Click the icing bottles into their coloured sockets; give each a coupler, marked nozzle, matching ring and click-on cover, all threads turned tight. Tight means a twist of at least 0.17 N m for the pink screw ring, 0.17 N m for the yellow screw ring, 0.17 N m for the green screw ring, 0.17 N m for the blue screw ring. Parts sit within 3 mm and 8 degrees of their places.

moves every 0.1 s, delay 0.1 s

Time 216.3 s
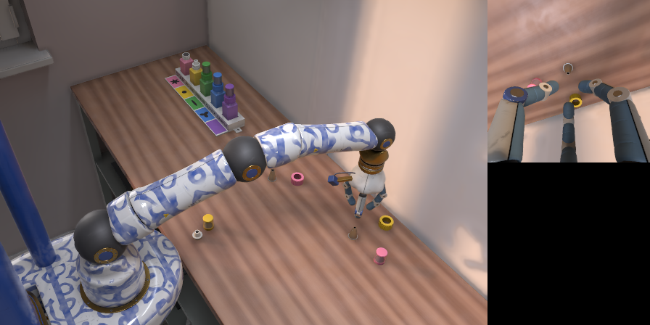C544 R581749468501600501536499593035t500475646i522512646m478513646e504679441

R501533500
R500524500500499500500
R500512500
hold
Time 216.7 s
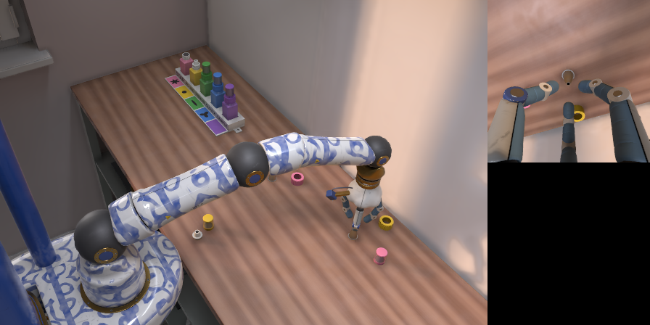C544 R582761468501600501535499594035t500475646i522512646m478513646e505684441

hold
hold
R499510499
R498520499
R499524499
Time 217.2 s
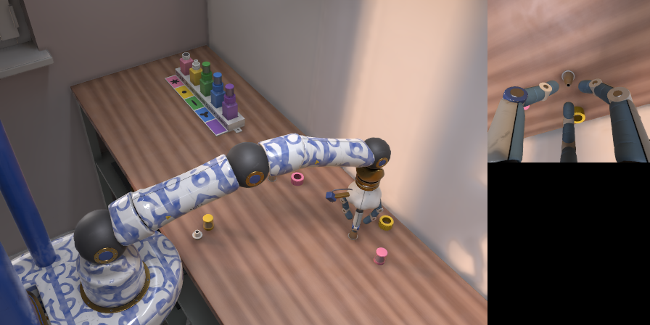C544 R582763468501600501535499594035t500475646i522512646m478513646e506684441

R500521500t500501500i498499500m502499500
R500517500t500504500i496498500m504498500
R499511500
R500505500t500504500i496498500m504498500
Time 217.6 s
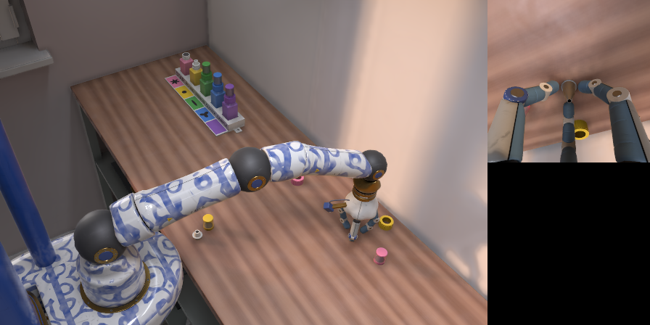C544 R581772468501600501535499594032t500476646i521512646m479512646e507688442

Rt500504500i496498500m504498500
Ri496498500m504498500
Rt500504500i496498500m504498500
Rt500504500i496498500m504498500
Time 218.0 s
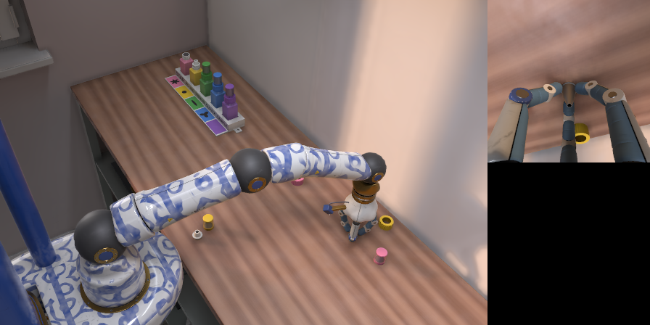C544 R581773468501600501535499594022t500481646i516509646m484510646e507688442

Ri496498500m504497500
Rt500499500i499499499m501499499
Rt500504498i493496496m507496496
Rt500509495i488493492m513493492
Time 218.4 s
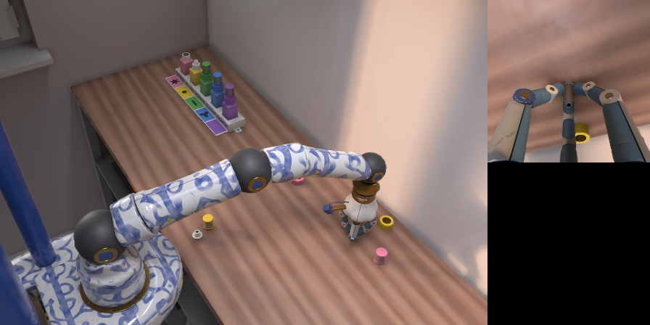C544 R581773468501600501535499594017t500483646i514508647m486508647e507688442

Rt500513494i484491491m516491491
R499498500
R497490503t500511495i485492492
R493480508
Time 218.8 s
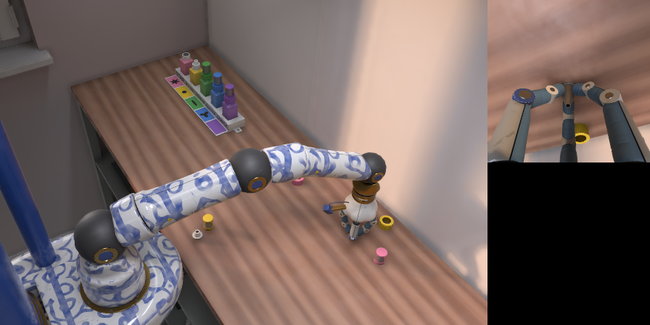C544 R581773468501600501535499594014t500485645i513507646m487507646e506687442

R486473518
R477470527499500500500
R473469532
R471470534
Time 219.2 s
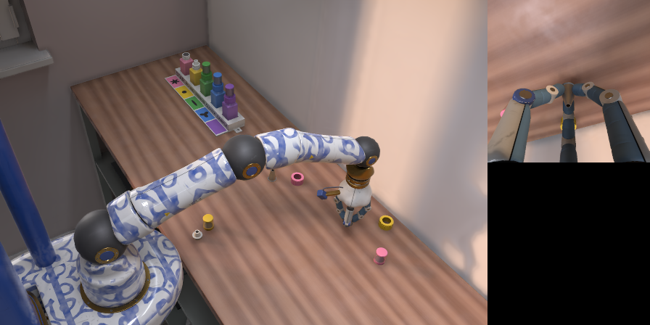C544 R576763475502600501535499594014t500485645i513507646m487507646e502679445

R471471535500500501500
R470472536
R470472535
R470472536
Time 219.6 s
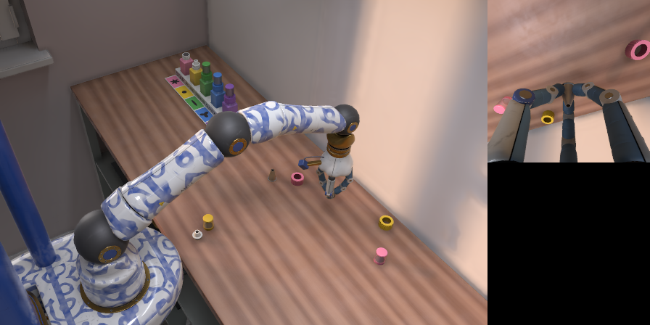C544 R564751490502600500535499594014t500485645i513507646m487507646e494669451

R470472536
R470473535500500501500
R471473535
R470474535
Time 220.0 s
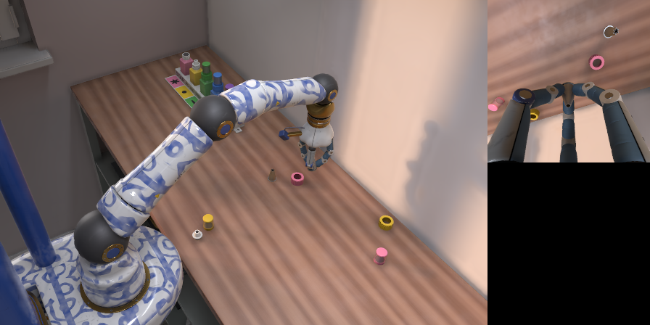C544 R552739505501600500535499594014t500485645i513507646m487507646e487664457

R470473537
R470474536500499501500
R470476536
R471479534
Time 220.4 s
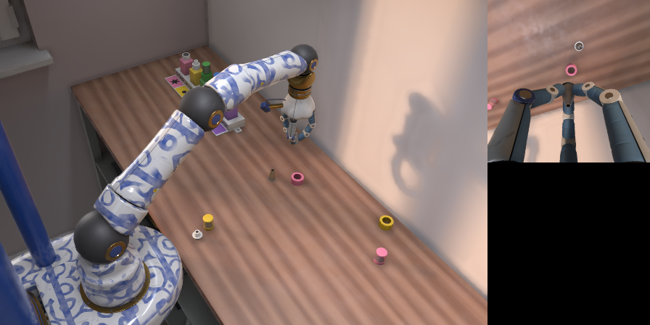C544 R540728520501600500535499594014t500485645i513507646m487507646e481664464

R476486527
R484494519
R492499510500500501500
hold
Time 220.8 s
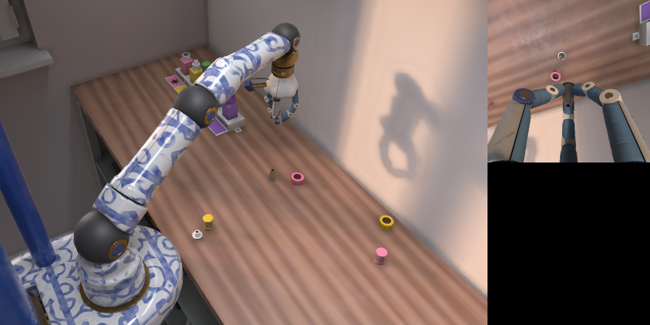C544 R530722533501600500534499594014t500485645i513507646m487507646e478669471

R500500500
R500499500500500500500
hold
hold
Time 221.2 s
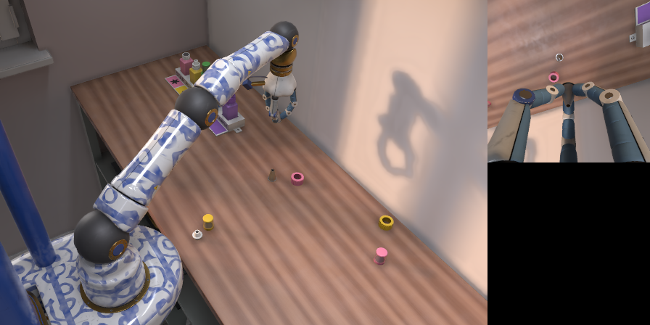C544 R529722534500600500534500594014t500485645i513507646m487507646e478670472

hold
B500502500
B500507500
R500500500 B500512500
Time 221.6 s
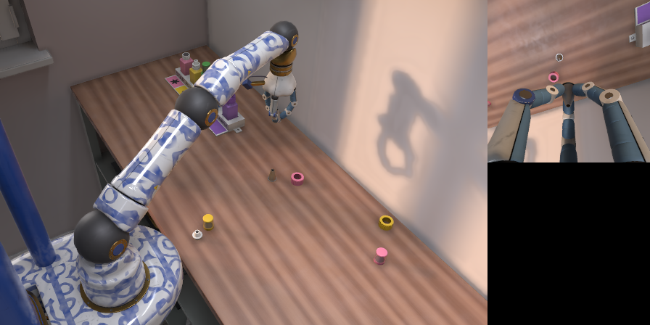C544 R529722534500600500534500594014t500485645i513507646m487507646e478670472

B500517500
B500521500
B500526500
Ri485493492m515493492 B500530500
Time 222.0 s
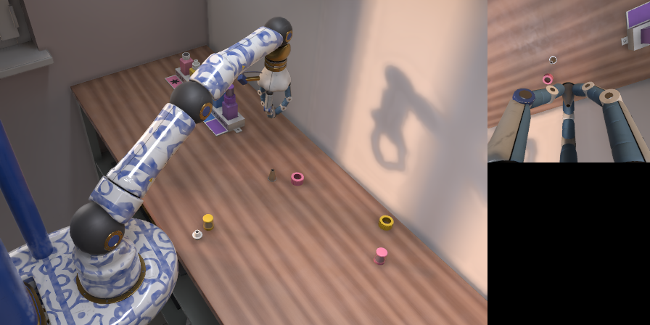C544 R525722542500600500534500594014t500485645i513507646m487507646e473670480

B499534500
B499538500
B500541501
B500544501
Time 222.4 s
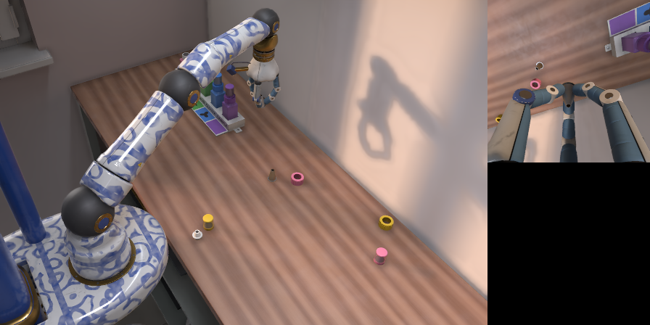C544 R517722553500600500534500594014t500485645i513507646m487508646e467670489

B500547500
B499550500
B499553500
B500553501
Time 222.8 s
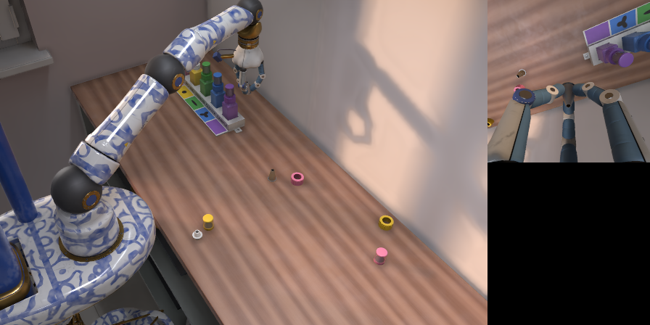C544 R507722570500600500534500594014t500485645i513507646m487508646e457670506

B500555500
B500555500
B499555500
B499556501
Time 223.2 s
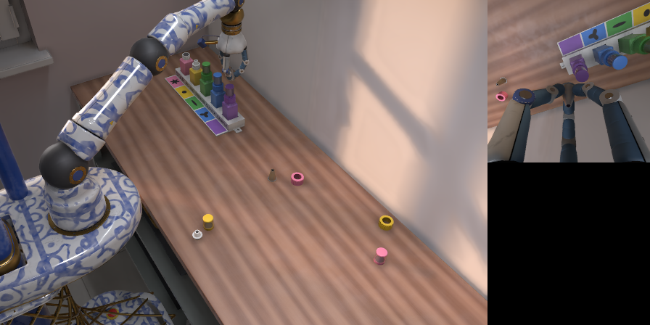C544 R495722590500600500534500594014t500485645i513507646m487508646e445670526

B500555501
B500555500
B500552500
R501499498 B499551500
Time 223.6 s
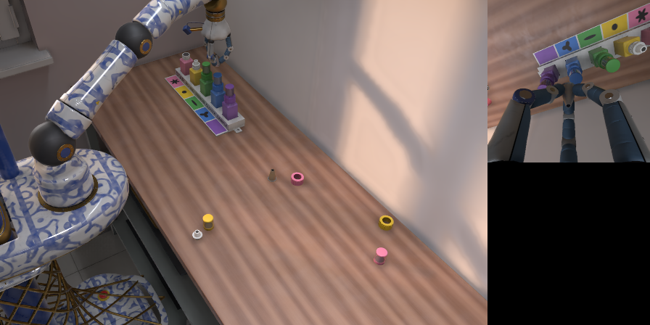C544 R481722612500600500534500594014t500485645i513507646m487508646e430670550

B499549501
B500545500
B500542500
B500540500
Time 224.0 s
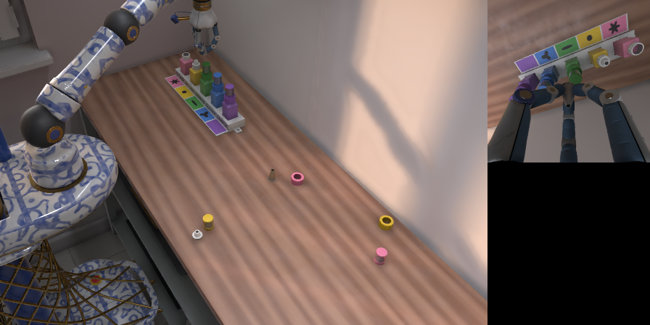C544 R472722627500600500534500594014t500485645i513507646m487508646e421670563

B499536501
B500532500
B500527500
B500523500
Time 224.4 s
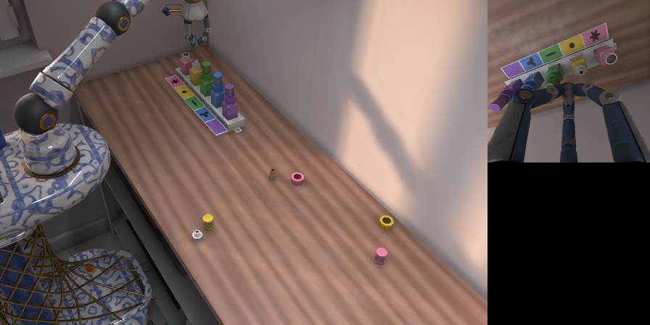C544 R463722640500600500534500594014t500485645i513507646m487508646e412670578

B500518500
B500513500
B500508500
hold
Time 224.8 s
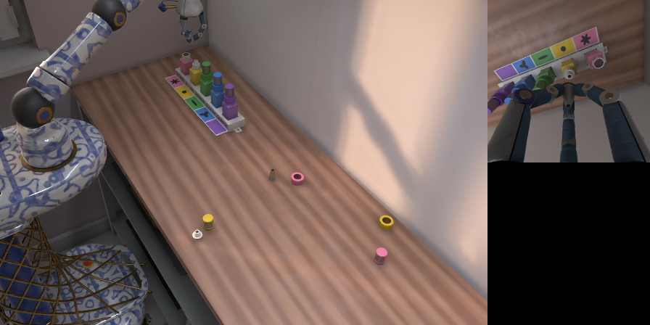C544 R460722645500600500534500594014t500485645i513507646m487508646e409670583

hold
hold
hold
hold
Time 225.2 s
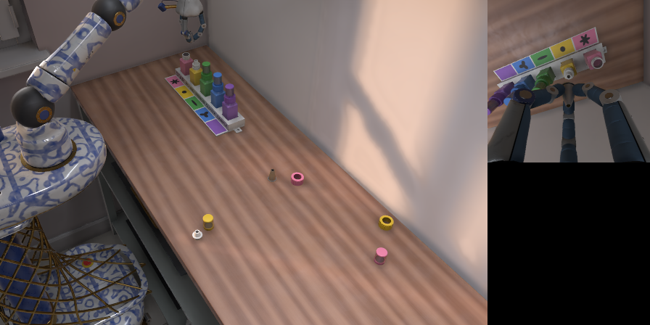C544 R460722646500600500534500594014t500485645i513507646m487508646e409670584

R502507501
R504517501
R505530502
R505538502500501500500
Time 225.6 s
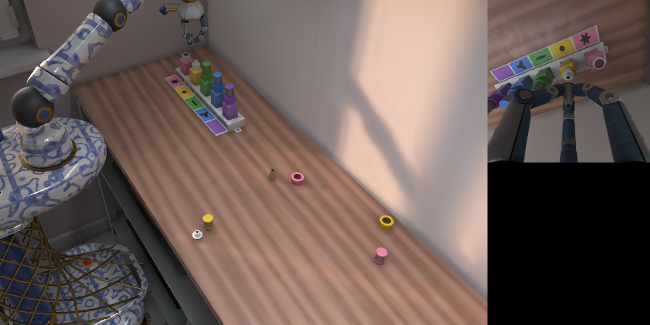C544 R461727646500600500534500594014t500485645i513507646m487508646e409671584

R504535502
R503525502
R501513501
hold
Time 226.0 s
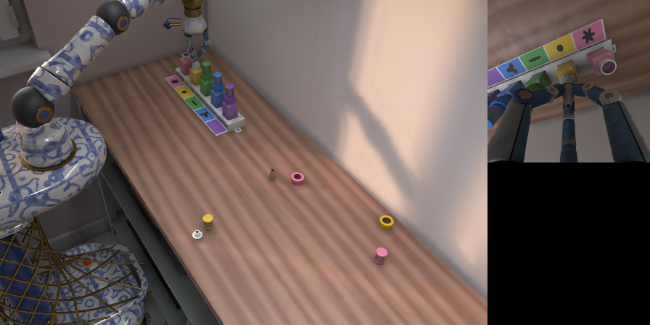C544 R463740647500600500535500594014t500485645i513507646m487508646e411675585

hold
hold
R501506499
R501513498
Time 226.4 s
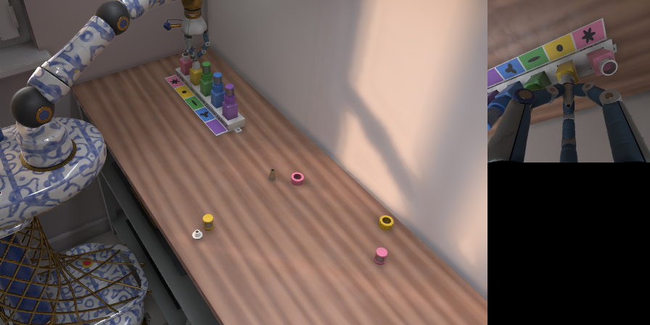C544 R463740647500600500535500594014t500485645i513507646m487508646e411674585

R501514499
R500510500
R500505500
hold
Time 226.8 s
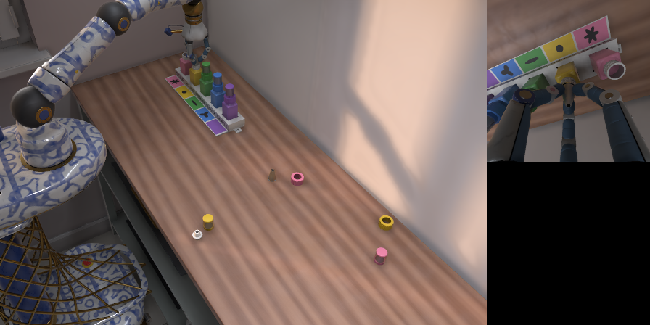C544 R463746646500600500534500594014t500485645i513507646m487508646e411675585

hold
Rt500506497i493496496m508496496
R500499500t500499500i499500500m501500500
Ri501500500m499500500
Rt500498500i501501500m499501500
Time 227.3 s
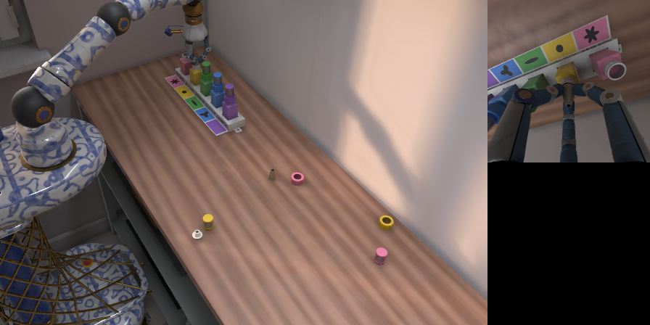C544 R463745646500600500534500594015t500484646i513508646m487508646e411675585

Rt500498500i502501500m498501500
Rt500498500
Rt500498500i502502500m497502500
Rt500498500i503502500m497502500
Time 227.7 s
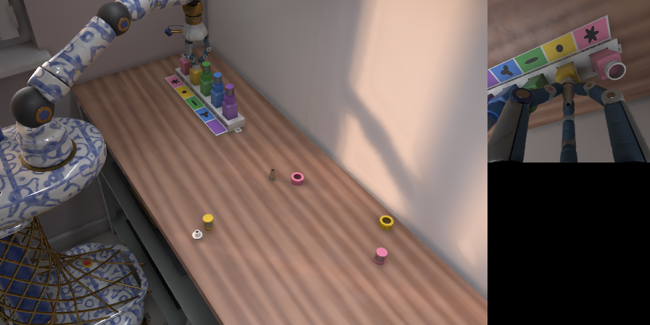C544 R463745647500600500534500594021t500481646i515509646m484509647e411675585

R500499500t500498501i503502500m497502500
R500494499500497499500t500498501
R500488499501493498500i502501500
R500479499502488497500t500499500
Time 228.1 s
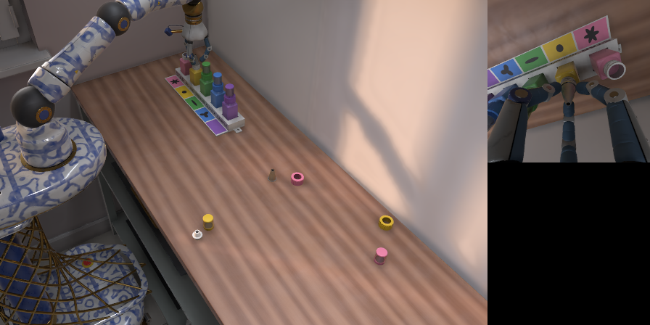C544 R463744646501600500532500595027t500479647i518511646m481511647e410673584

R502473498502484496500t500498500i502501500m499501500
R508469495501482496500t500493500i506503500m494503500
R514470491501481496500t500490500i509505500m491505500
R521473487501481495500
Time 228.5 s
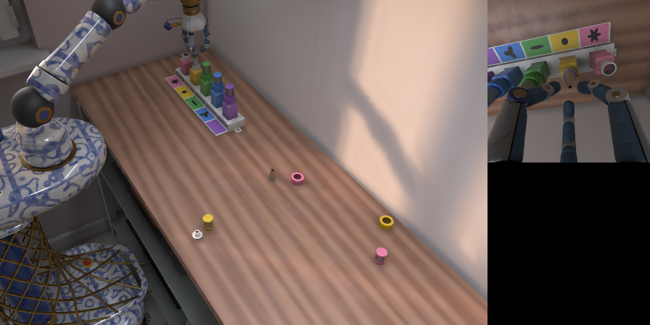C544 R465734646505600503512497599031t500476647i521512646m480512647e409668582

R525477484501482495500t500495500
R528482483501482495500
R530487482501481495500
R531490481500481494500
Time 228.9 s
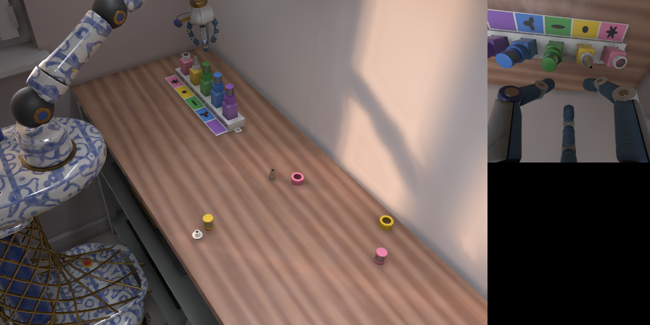C544 R476724638512599507481496598049t500468647i528516646m472516647e413665575

R531492481500482494500
R532495481500482494500
R532497480499482494500
R532497480499482493500
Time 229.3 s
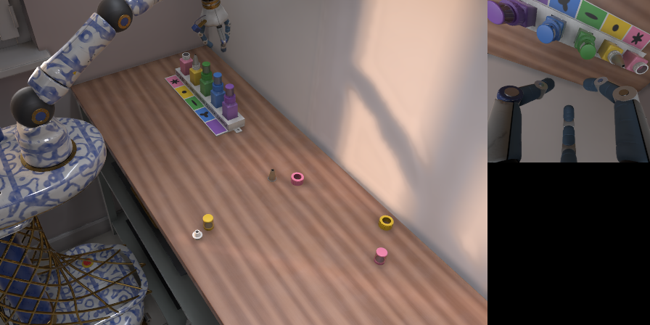C544 R488721631517598509459498591049t500468647i528516646m472516647e417665571

R532497481499482493500
R532498480499482493500
R532500481498482493500
R532500481498482493500
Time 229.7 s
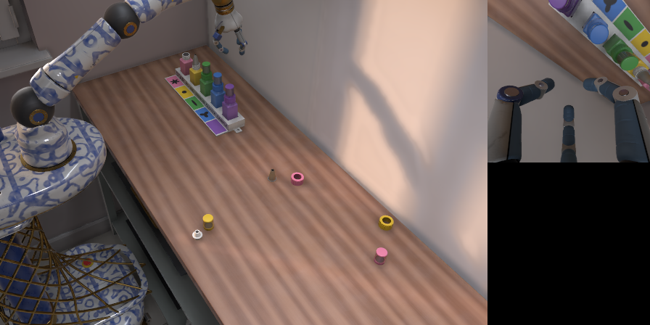C544 R501720622523597512436505577049t500468647i528516646m472516647e422667566

R532500481498482493500
R531501481498482492500
R527503483497483492500
R520504488497485493500
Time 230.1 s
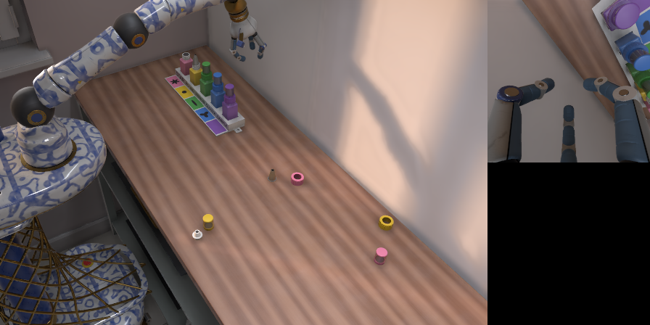C544 R514720614528595516419515557049t500468647i528516646m472516647e428673562

R513506493497487494500
R507504496499491496500
hold
hold
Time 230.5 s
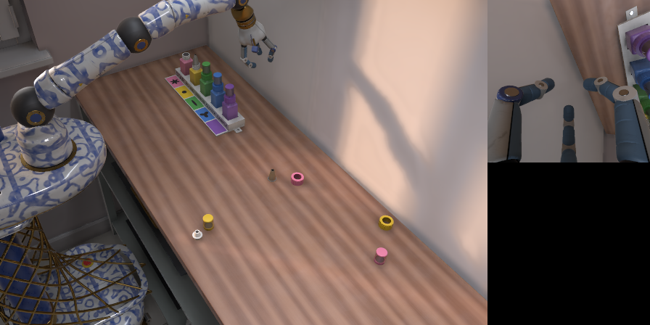C544 R520722610533593517412524540049t500468647i528516646m472516647e430674559

hold
R500500500
hold
B500498500
B500494500
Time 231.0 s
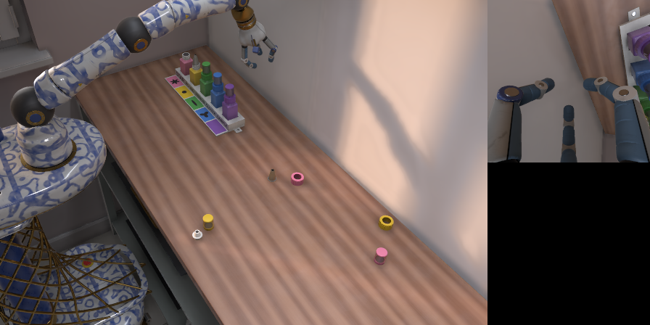C544 R520722610533593518411524540049t500468647i528516646m472516647e430673559

B500488500
R500500499 B500482500
B500476500
B500471500
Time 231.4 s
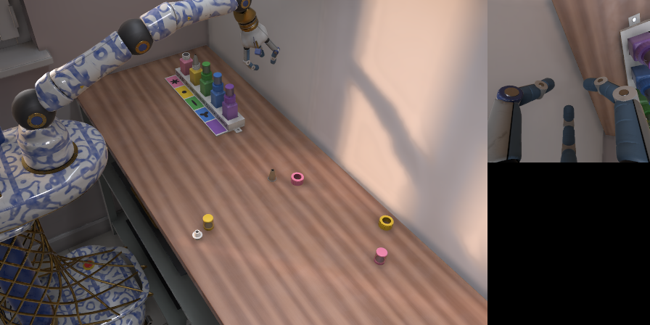C544 R523722607533593518411524540049t500468647i528516646m472516647e432673555

B500466500
B500462499
B500457499
B500454500
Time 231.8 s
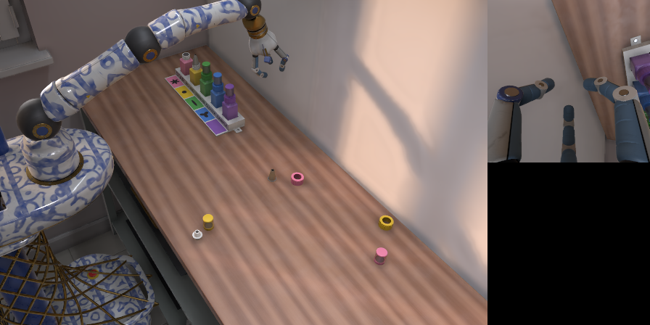C544 R530722595533593518411524540049t500468647i528516646m472516647e439673543

B500450500
B500445500
B500442499
B500440500
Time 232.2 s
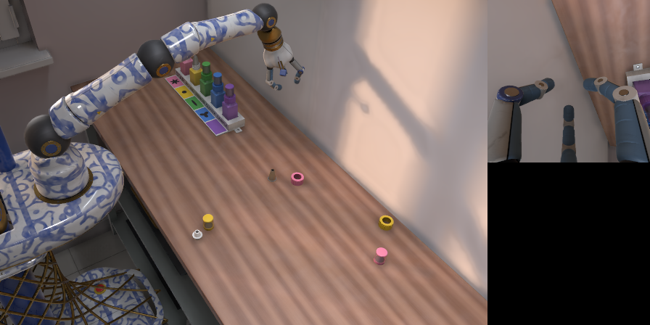C544 R541722577533593518411524540049t500468647i528516646m472516647e450673525

B501438500
B501437500
B500435499
B500435499
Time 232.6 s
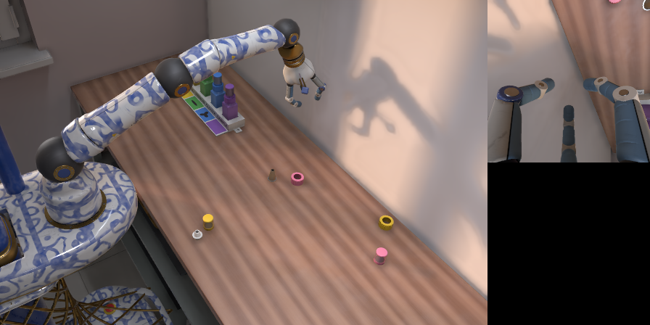C544 R554722555533593518411524540049t500468647i528516646m472516647e464673503

B500434499
B500435500
B500435500
B500438500
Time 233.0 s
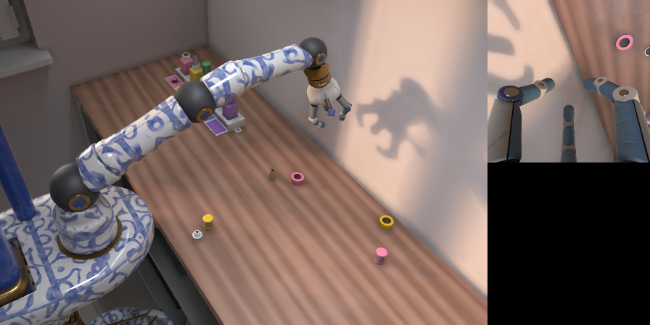C544 R569723530533593518412524540049t500468647i528516646m472516647e478673479

B500439499
B500441499
B500443500
B500447500
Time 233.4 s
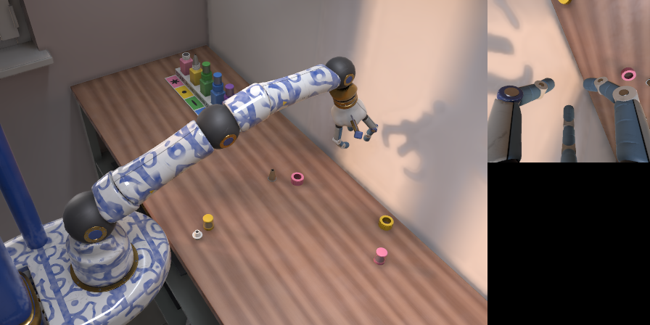C544 R582722508533593518412524540049t500468647i528516646m472516647e491673457

B500450500
B500455499
B500459500
B501463500
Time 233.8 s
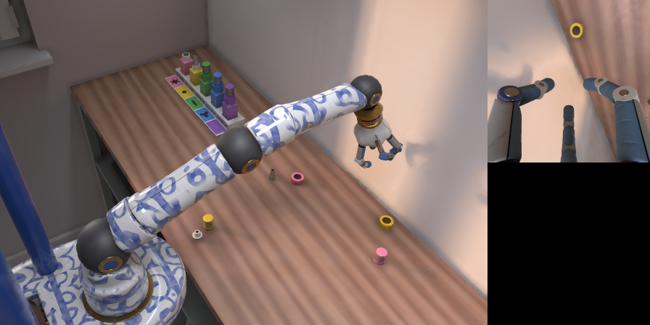C544 R593722490533593518412524540049t500468647i528516646m472516647e502673439

B501468500
B500473499
B499479500
B500485500
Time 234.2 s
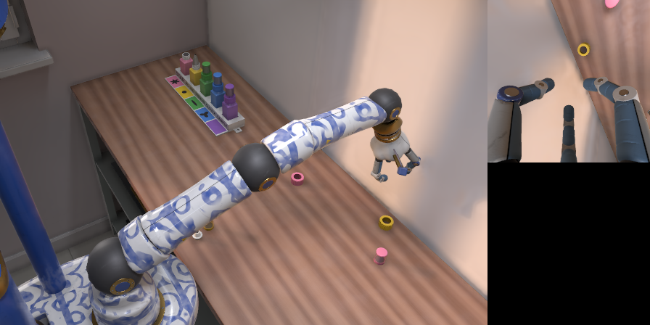C544 R601723478533593518412524540049t500468647i528516646m472516647e510673427

B500490500
hold
hold
hold
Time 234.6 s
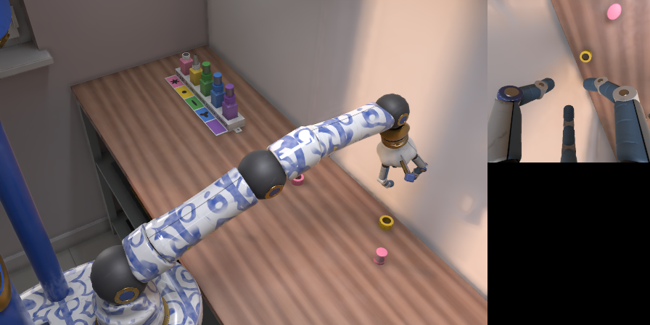C544 R603722474533593518412524541049t500468647i528516646m472516647e512673423

hold
hold
hold
hold
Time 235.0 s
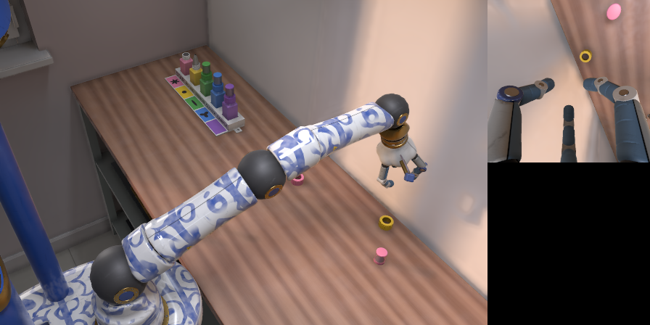C544 R603722474533593518412524540049t500468647i528516646m472516647e512673423

R501510501
R501521502
R502534503
R503543503
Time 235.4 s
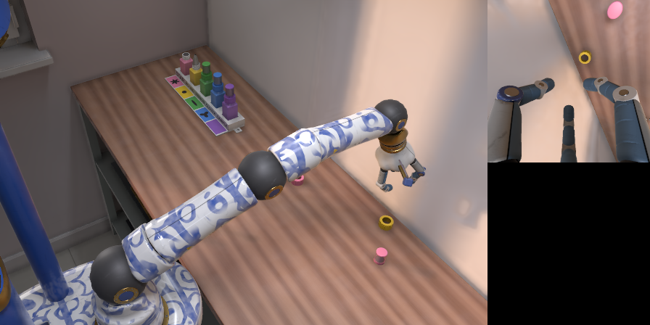C544 R603728475533593518412524540049t500468647i528516646m472516647e512674423

R504549503
R504549504
R503548504
R503545503
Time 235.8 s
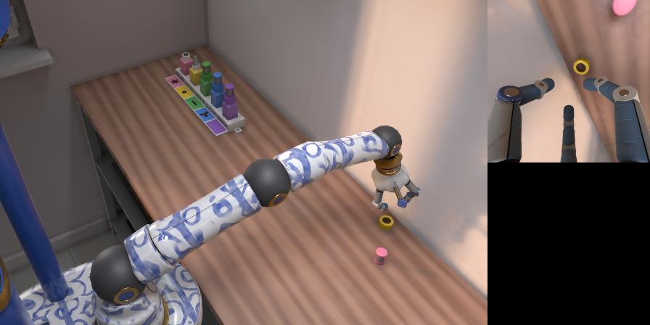C544 R605749476533593518411523540049t500468647i528516646m472516647e515679424

R503537503
R502526502
R501513501
hold
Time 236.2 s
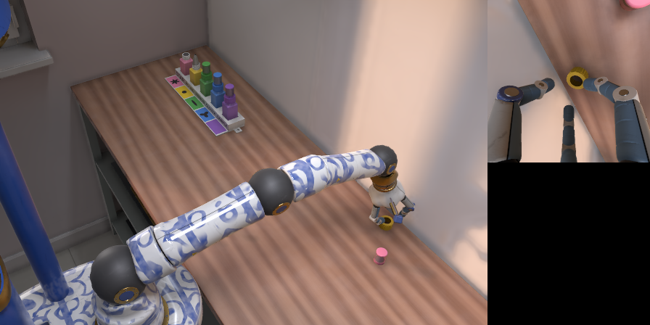C544 R606763477533593518412524540049t500468647i528516646m472516647e517688426

hold
hold
R499511501
R499521502t500503500i498499500m502499500
R499523502t500505500i496498500m504497500
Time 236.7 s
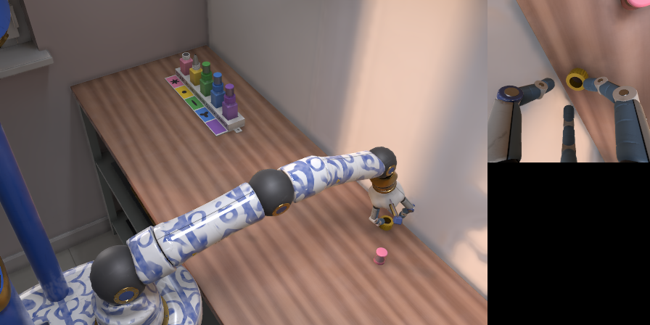C544 R606764477533593518412524540049t500468647i528516646m472516647e517689426

R500516500t500505500
R499508499t500505500i496498500m504498500
R500502500t500505500i496498500m504498500
Rt500505500i496498500m504498500
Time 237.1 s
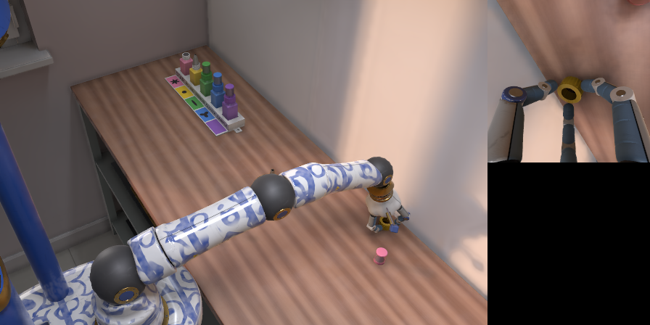C544 R606772478533593518412524540040t500473647i525514646m476514647e518692426

Rt500505500i496498500m504498500
Rt500505498i495496498m506497498
Rt500513494i483490492m517490491
Rt500521489i473484484m527485483
